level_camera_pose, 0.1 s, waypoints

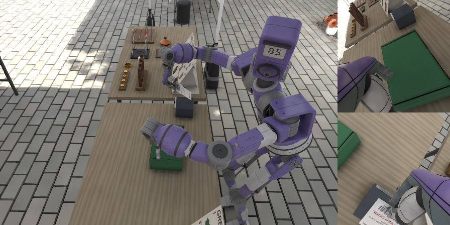R 58 916 1236, 70 71 -5, -71 71 5, 0, tips 15 39 123, 21 50 125, 4 50 125, -13 47 122. L -43 963 798, 7 98 -20, 10 -21 -97, 96, tips 15 12 123, 21 -106 124, 4 -106 125, -13 -107 122. Base. Camera 1108, 1 67 74, 100 -1 0
R514729559570571495429571505000t500500500i500500500m500500500r500500500 L489741450507598480510479403096t500500500i500500500m500500500r500500500 B500500500

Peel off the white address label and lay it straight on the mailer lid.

R514729559570571495429570505000t501511497i499495497m500497499r500501500 L489741450508598480511480403096i500501500m500499500
